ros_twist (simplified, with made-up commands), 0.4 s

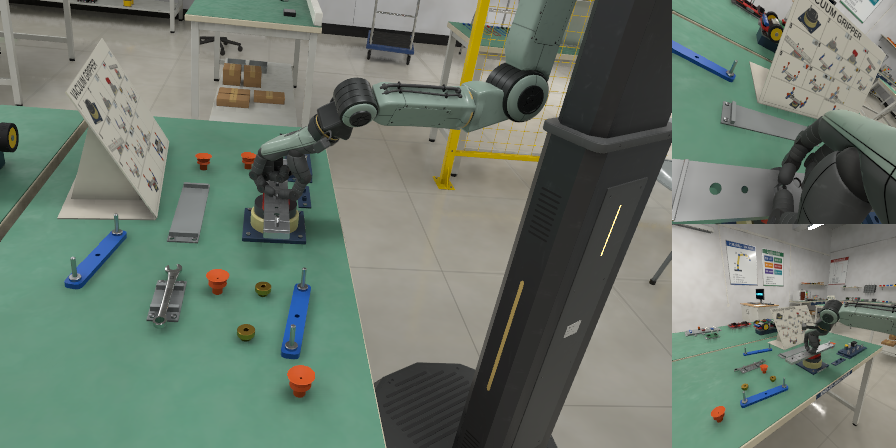R 276 439 886, 4 3 -100, 86 50 5, 0, tips 22 42 128, 27 68 131, 8 53 82, -13 50 73. Base. Camera -645 1004 1432, 69 -54 -48, -56 -82 11

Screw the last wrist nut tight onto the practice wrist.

twist: {linear: {x: 0.000, y: -0.002, z: 0.000}, angular: {x: 0.00, y: 0.00, z: -0.48}}
gripper: {position: 0.000}
thumb: {thumb_x: 0.002, thumb_y: 0.005, thumb_z: -0.004}
index: {index_x: 0.000, index_y: -0.005, index_z: -0.005}
middle: {middle_x: 0.000, middle_y: 0.000, middle_z: -0.003}
ring: {ring_x: 0.000, ring_y: 0.000, ring_z: 0.000}
cmd_vel: {linear: {x: 0.000, y: 0.000}, angular: {z: 0.000}}
